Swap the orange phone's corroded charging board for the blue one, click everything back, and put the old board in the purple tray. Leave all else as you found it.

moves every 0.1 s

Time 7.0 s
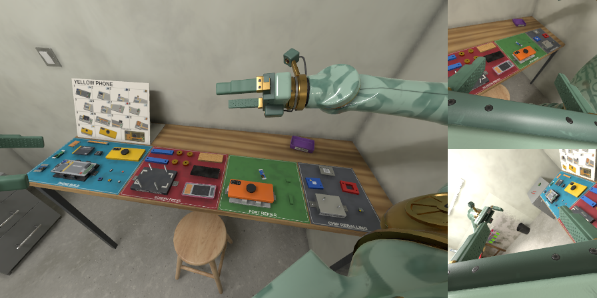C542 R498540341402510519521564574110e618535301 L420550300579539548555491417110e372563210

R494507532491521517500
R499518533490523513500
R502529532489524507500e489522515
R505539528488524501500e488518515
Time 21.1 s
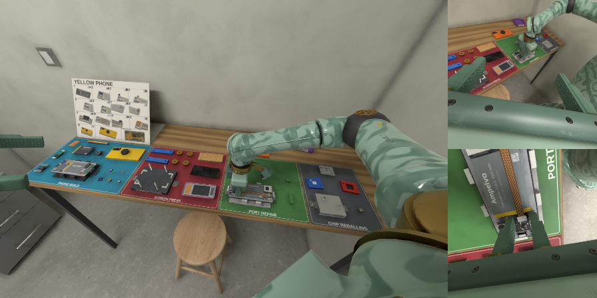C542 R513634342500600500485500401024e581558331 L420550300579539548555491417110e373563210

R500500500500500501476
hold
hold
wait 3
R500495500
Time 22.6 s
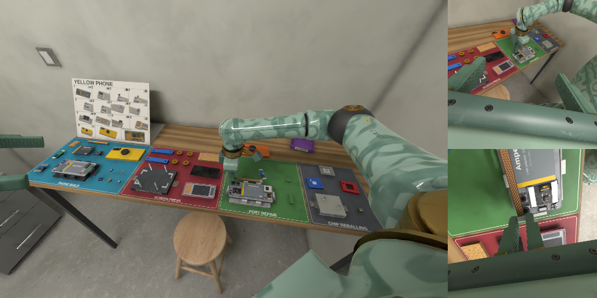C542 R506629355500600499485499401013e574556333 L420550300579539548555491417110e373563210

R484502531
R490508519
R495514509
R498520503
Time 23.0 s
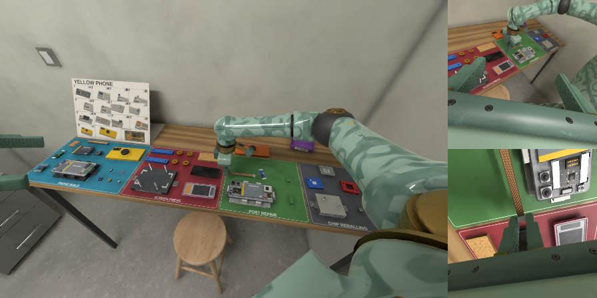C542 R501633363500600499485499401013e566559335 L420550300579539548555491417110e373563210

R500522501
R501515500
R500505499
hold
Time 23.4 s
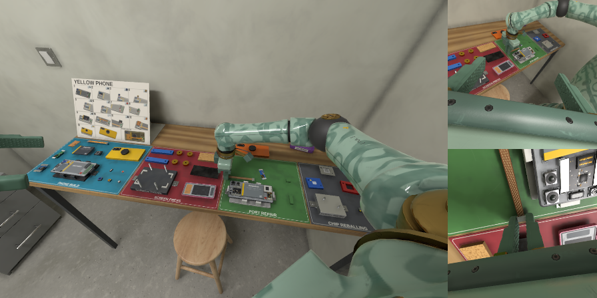C542 R501639363500600500485500401013e564562334 L420550300579539548555491417110e372563210

R500500499
hold
hold
R500503500
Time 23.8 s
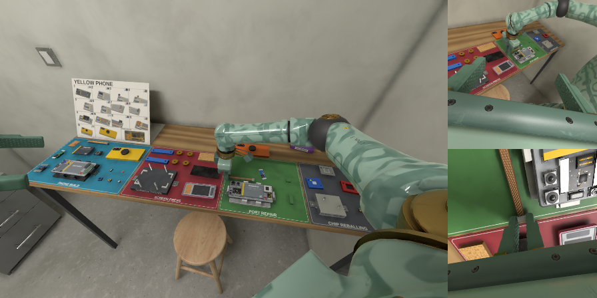C542 R501639363500600500485500401013e564563334 L420550300579539548555491417110e373563210

R500506500
R500505500
R500503500
hold
hold
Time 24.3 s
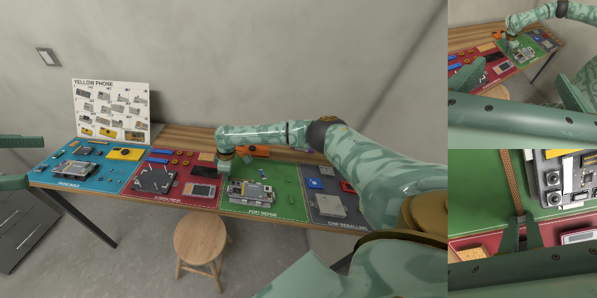C542 R501641363500600500485500401013e563564334 L420550300579539548555491417110e373563210

hold
R501501499500500500510
R501501499500500500509
hold
hold
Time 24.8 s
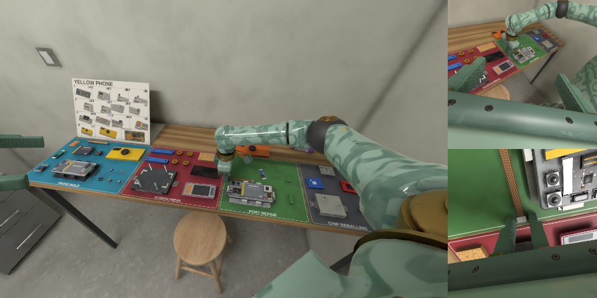C542 R501641363500600500485500401022e564564334 L420550300579539548555491417110e373563210

R500492500
R500479500
R503473498
R509477495
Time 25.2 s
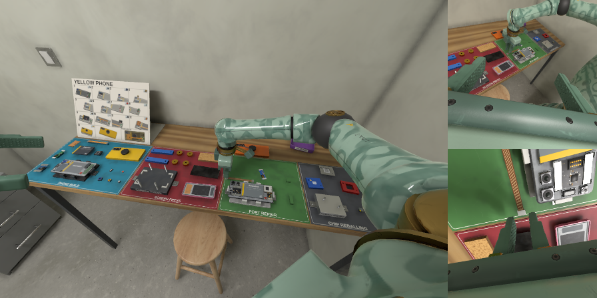C542 R502633362500600500485500401022e566560334 L420550300579539548555491417110e373563210

R518485491
R529492486
R537495482500500500514
R542496479
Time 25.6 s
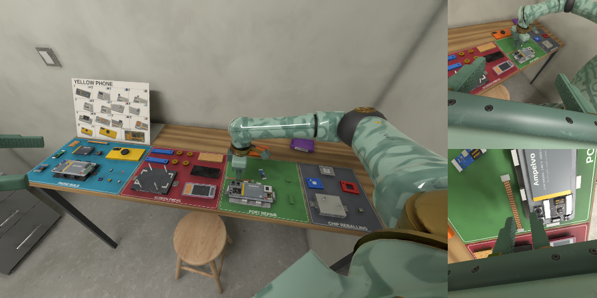C542 R516629356500600501485501401035e579557332 L420550300579539548555491417110e373563210

R545496477
R546496477
R543499479
R538503481499501500500
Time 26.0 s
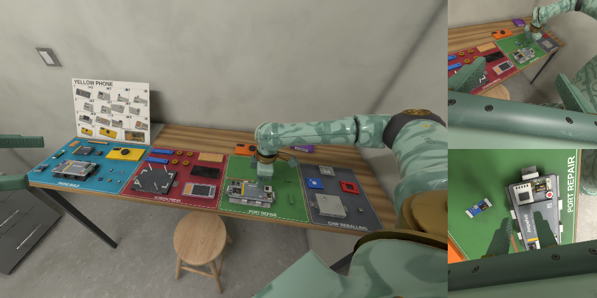C542 R535629347500600501484501401036e597553322 L420550300579539548555491417110e372563210

R528504486
R514503493
hold
hold
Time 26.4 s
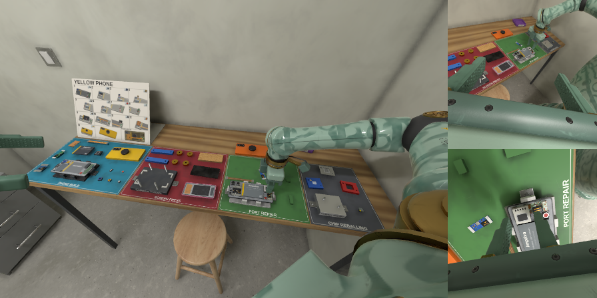C542 R540630344500600500484500401036e604551318 L420550300579539548555491417110e373563210

hold
hold
R500505500
R500511500
R501509500
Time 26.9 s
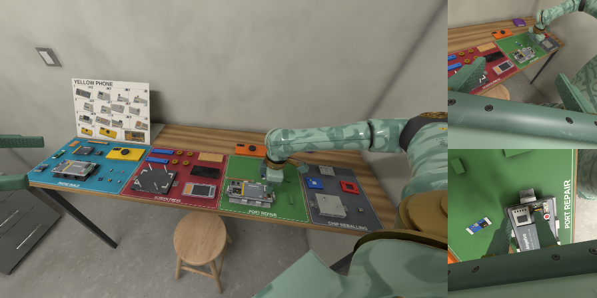C542 R540632344500600500484500401036e603552318 L420550300579539548555491417110e373563210

R501504500
R500501499
hold
hold
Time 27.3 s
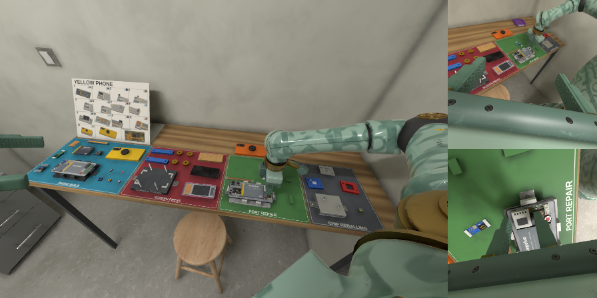C542 R540633344500600500484500401036e603553318 L420550300579539548555491417110e373563210

R500500500500499500464
hold
R500499500500500500500
hold
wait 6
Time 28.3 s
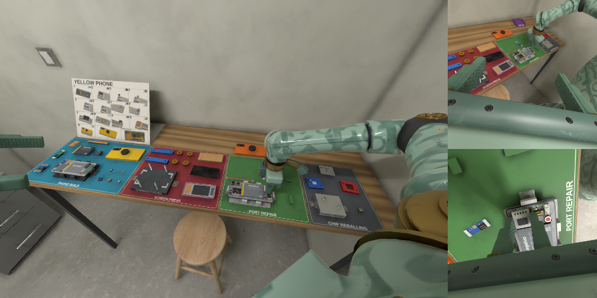C542 R540633344500600500484500401025e602553318 L420550300579539548555491417110e372563210

R500494500
R500490500
R500485500
R503488501
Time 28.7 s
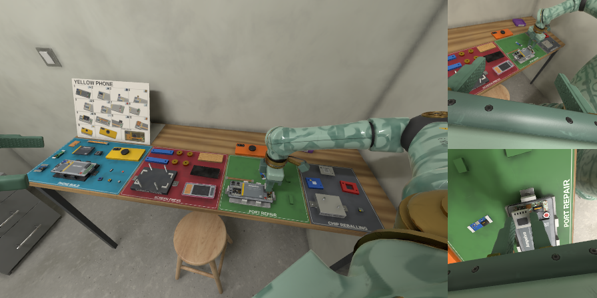C542 R540629345500600500484500401025e603552318 L420550300579539548555491417110e373563211

R510493506
R518497511
R525500515
R527502516
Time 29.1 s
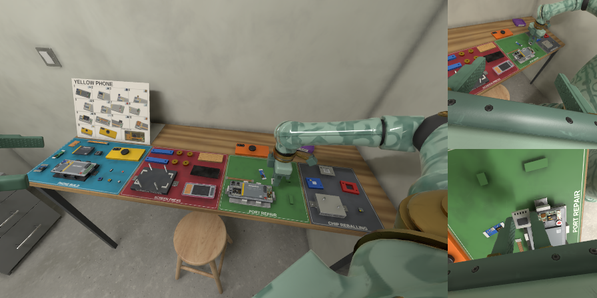C542 R549628350500600500484500401025e607550315 L420550300579539548555491417110e372563210

R521508512
R511514506
R504520502
R501522500
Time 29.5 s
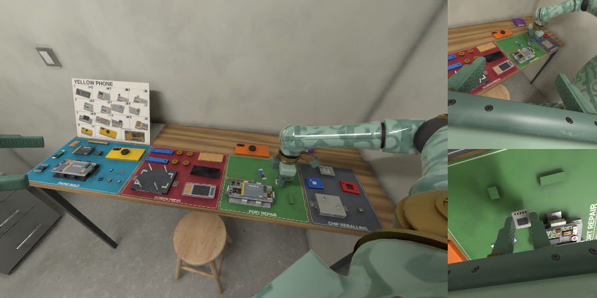C542 R553635352500600500484500401025e607550314 L420550300579539548555491417110e373563210

R500515499
R500506499
hold
hold
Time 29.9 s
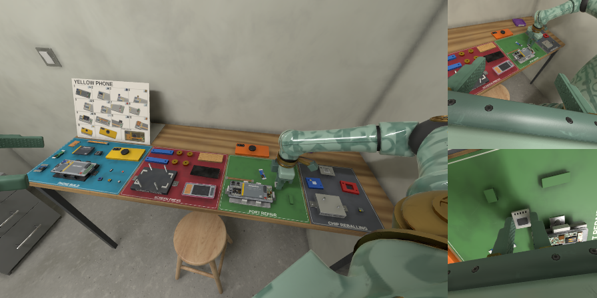C542 R553638352500600500484500401025e606552315 L420550300579539548555491417110e372563210

R500503500e499497502
R500507499
R500506500
R500503499
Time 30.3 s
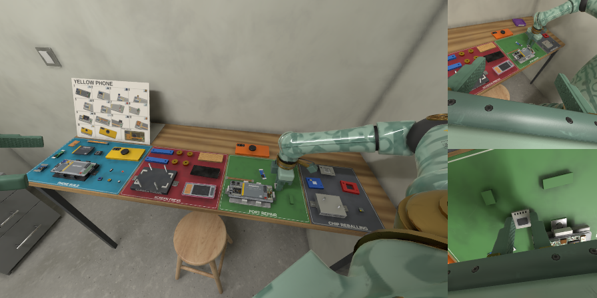C542 R553640352500600500484500401025e606552316 L420550300579539548555491417110e373563210

hold
R500500500
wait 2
R500500500500500500510
R500500500500500500509
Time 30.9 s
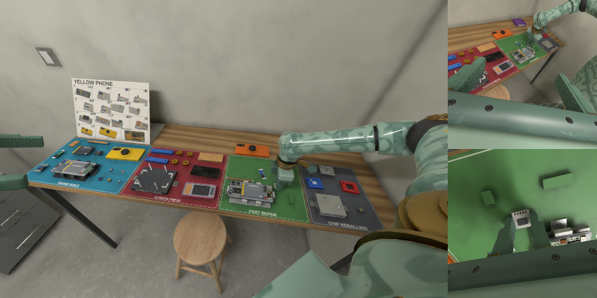C542 R553641352500600500484500401025e605552316 L420550300579539548555491417110e372563210

hold
hold
R500497499
R500486499
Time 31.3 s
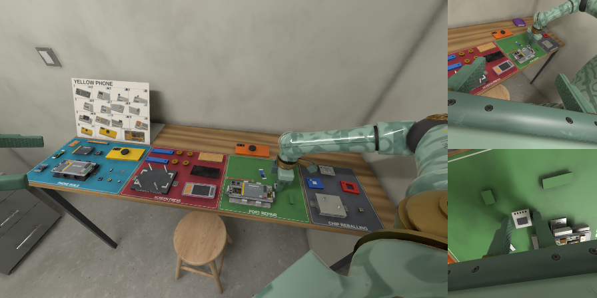C542 R553640352500600500484500401034e606552316 L420550300579539548555491417110e372563210

R500476499
R497476496
R492481491
R485487484
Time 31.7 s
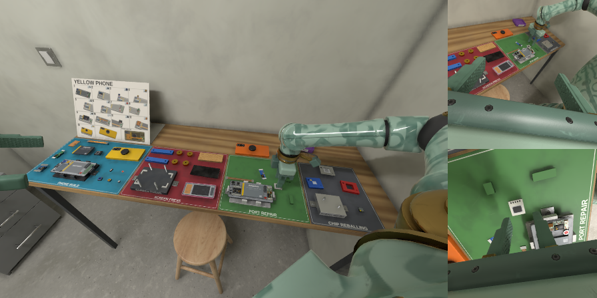C542 R550630349500600500484500401034e608549314 L420550300579539548555491417110e372563210

R479493478500500500531
R478499478
R482503481
R489503488
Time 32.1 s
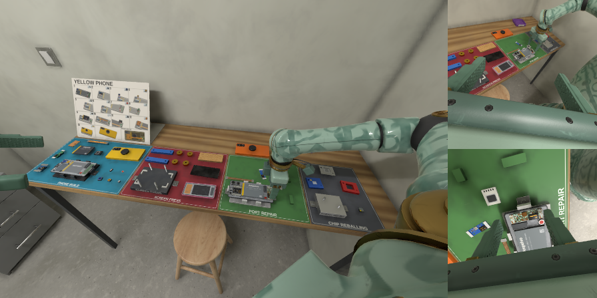C542 R542630341500600500485500401065e606550316 L420550300579539548555491417110e373563210

R496502495
hold
hold
hold
R500506500
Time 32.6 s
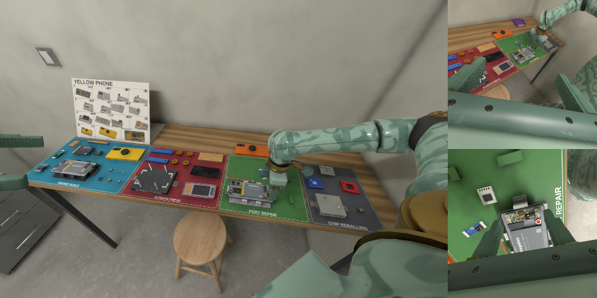C542 R541631340500600500484500401065e605550316 L420550300579539548555491417110e373563210

R501512499
R501509500500501500500
R500504500
hold
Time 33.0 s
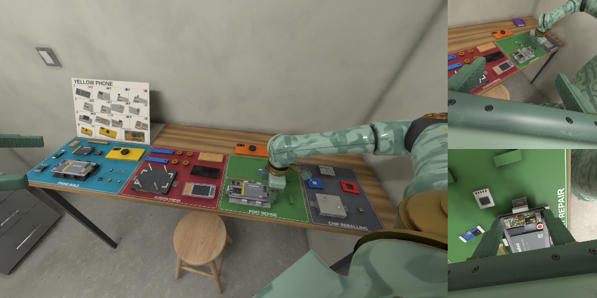C542 R542634340500600500484500401065e604552317 L420550300579539548555491417110e372563210

hold
R501500500500500500460
R501500500500500500460
R500499500500500500460
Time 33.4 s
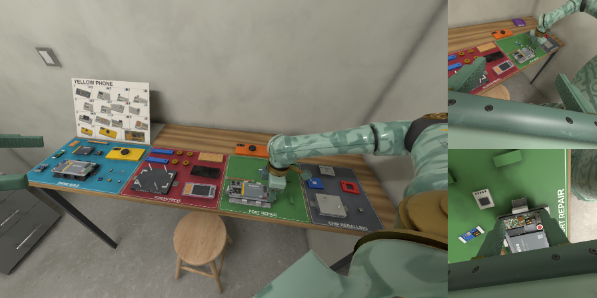C542 R542634340500600500484500401055e604552317 L420550300579539548555491417110e373563210

R500499500500500500490
R500499500500500500490
R500499500500500500490
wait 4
R500495500
R500490500
R501488500
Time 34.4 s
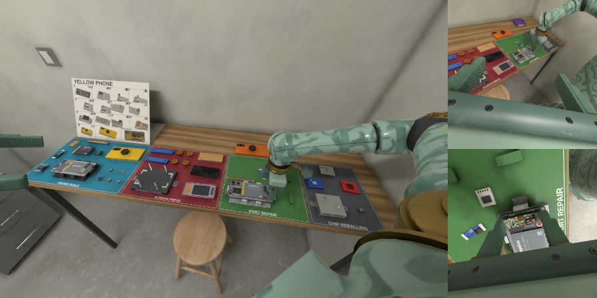C542 R542632340500600500484500401055e605551317 L420550300579539548555491417110e373563210

R502489503500498500500
R507493513500494500500
R513497525500490500500
R519500536500485500500
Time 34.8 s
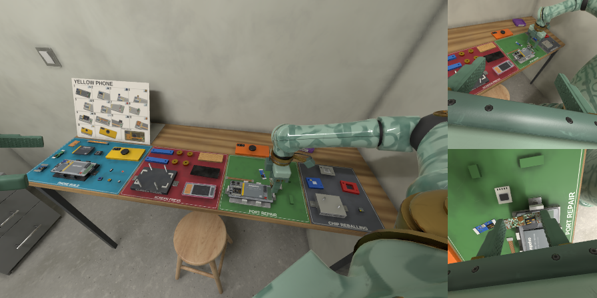C542 R546629348500600500495500400055e606550316 L420550300579539548555491417110e373563210

R523501542500482500500
R524501545500482500500
R523500545501482500500
R523500544501481500500
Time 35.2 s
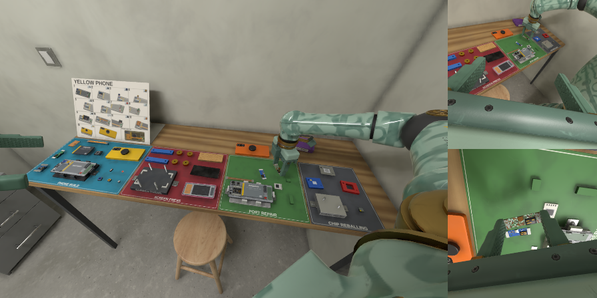C542 R556629368499600499523499403055e604551318 L420550300579539548555491417110e372563210

R522501541501482500500
R516506529501486500500
R509511517501488499500e490503507
R504518507501488499500
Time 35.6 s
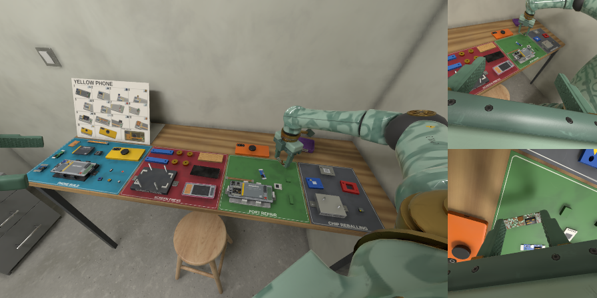C542 R562633379500600500543500410055e599553321 L420550300579539548555491417110e372563210

R501522502500489500500
R500516499500493500500
R500506499
hold
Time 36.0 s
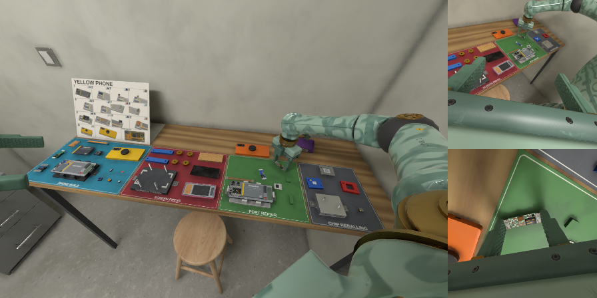C542 R562639379500600500551500414055e597555322 L420550300579539548555491417110e372563210

hold
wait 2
R500503500
R500506500
R500506500500499500500
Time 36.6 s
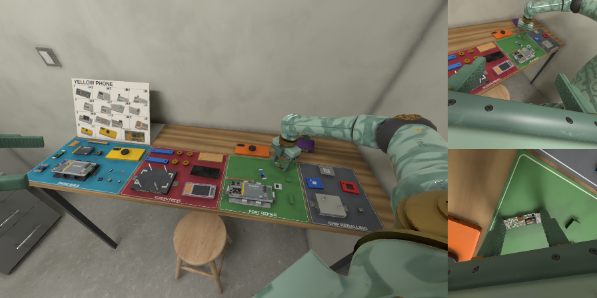C542 R562640379500600500551500414055e596556323 L420550300579539548555491417110e372563210

hold
hold
hold
R500501499500500500510
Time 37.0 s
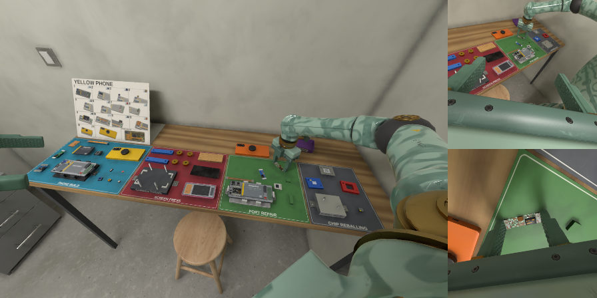C542 R562641379500600500552500414055e596556323 L420550300579539548555491417110e373563210

R500501499500500500506
R500501500
hold
R499495500500501500500
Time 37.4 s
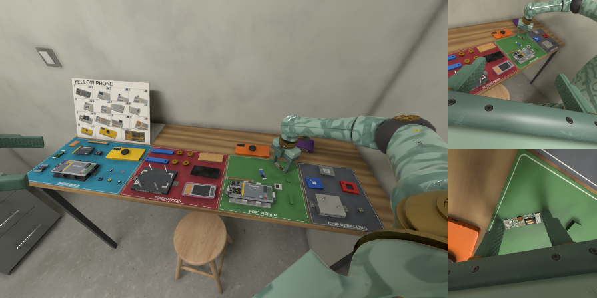C542 R562641379500600500552500414061e596556323 L420550300579539548555491417110e373563211

R497486499500502500500
R491482495500505500500
R483488490500510500500
R475494487500515500504
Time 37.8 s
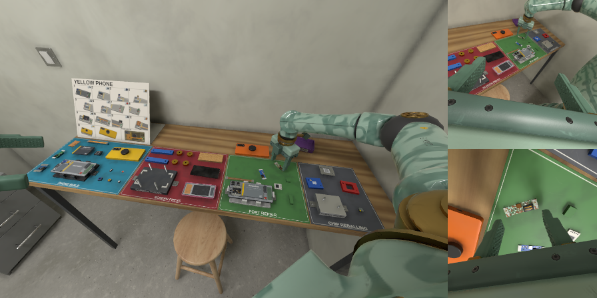C542 R558635377500600500544500410061e597554322 L420550300579539548555491417110e372563210

R469496484500518500500
R468498483500518500500
R469502484500517500500
R476504488499513500500
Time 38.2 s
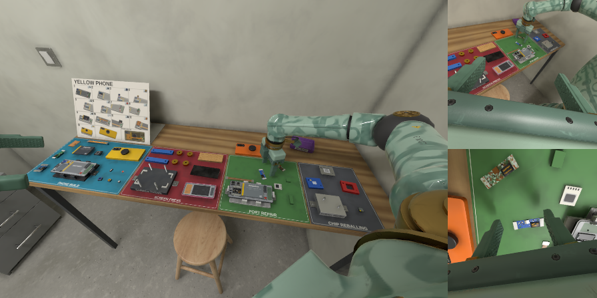C542 R544635370500600500519500402065e594555324 L420550300579539548555491417110e372563210

R489503494
R497501497
hold
hold
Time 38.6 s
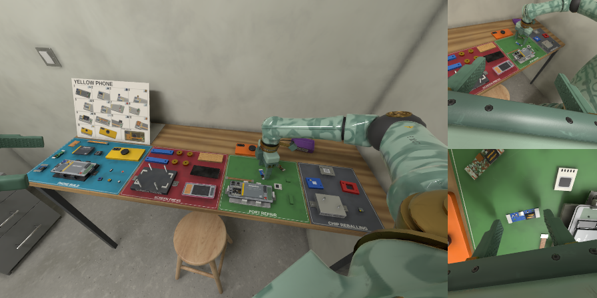C542 R541636368500600500514500401065e593555325 L420550300579539548555491417110e372563210

hold
R500503500
R500507500
R500509499501500500500
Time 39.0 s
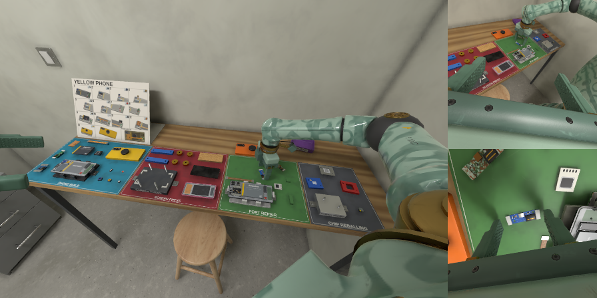C542 R541638368500600500514500401065e592556325 L420550300579539548555491417110e372563210

R500509499
R500506499
R500503500
hold
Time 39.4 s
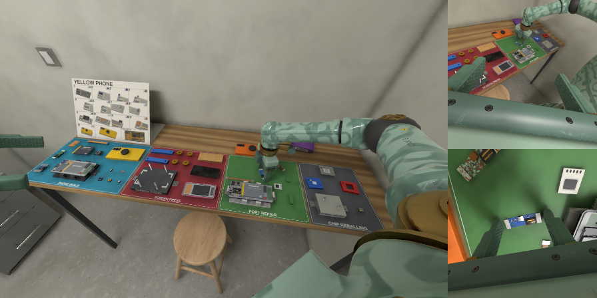C542 R541641368500600500514500401065e592557325 L420550300579539548555491417110e372563210

hold
R500500500500500500460
R500500500500500500460
R500499499500500500460
R500499499500500500490
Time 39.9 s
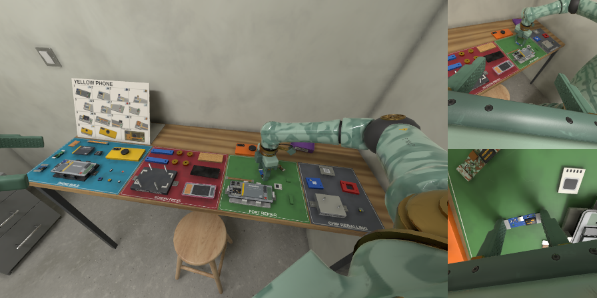C542 R541641368500600500514500401055e592557325 L420550300579539548555491417110e372563210

R500500500500500500490
R500500500500500500490
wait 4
R500486500
R500473499e507486499
R500473496
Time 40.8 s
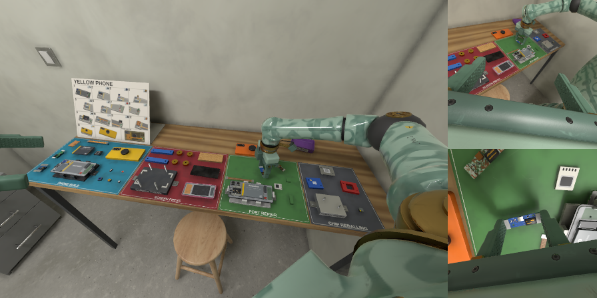C542 R541635368500600500514500401055e593554325 L420550300579539548555491417110e372563210

R501480492500502500500
R501489483500505500500
R501496473499509500500
R502499462499512500500
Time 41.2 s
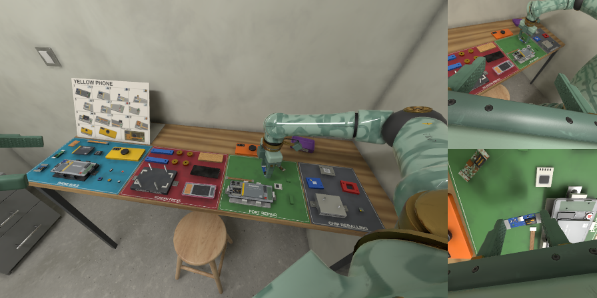C542 R541629361500600500506500400055e598551322 L420550300579539548555491417110e372563210

R502499456500513500500
R501499457500513500500
R501501463499511500500
R500506476499507500500
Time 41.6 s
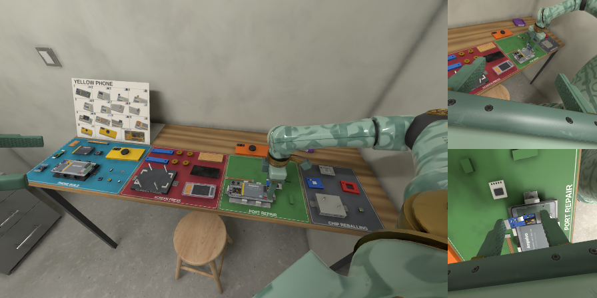C542 R542629343500600501487501401055e604550317 L420550300579539548555491417110e372563211

R500510488
R500508496500501500500
hold
hold
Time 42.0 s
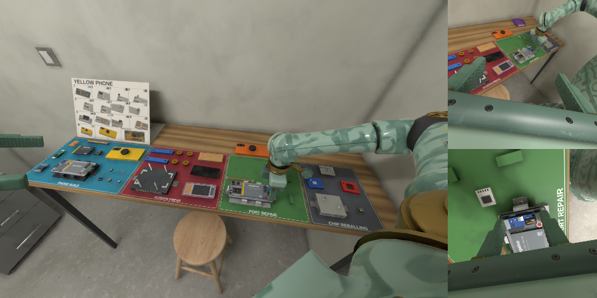C542 R542632340500600500484500401055e605551317 L420550300579539548555491417110e372563210

hold
R500502499
R500504499
R500504500
R500503500500500501500
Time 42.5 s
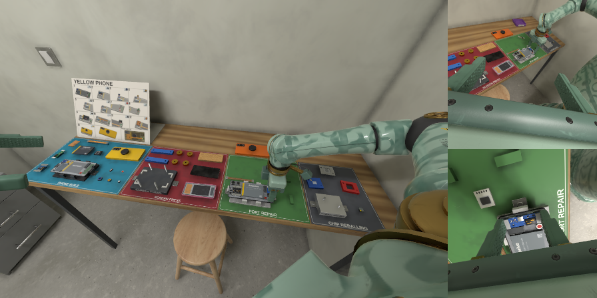C542 R542634340500600500484500401055e604551317 L420550300579539548555491417110e372563210

hold
hold
hold
R500505499
R500508499
